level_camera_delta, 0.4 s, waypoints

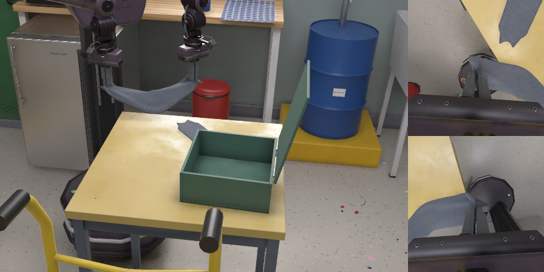R -323 725 1624, 0 100 1, -97 0 26, 2. L -22 724 1695, 0 100 0, -73 0 -69, 4. Base. Camera 862, 1 50 87, 100 -3 0

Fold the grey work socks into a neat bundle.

R500500500500500500498 L500500500500500500496 B526580432
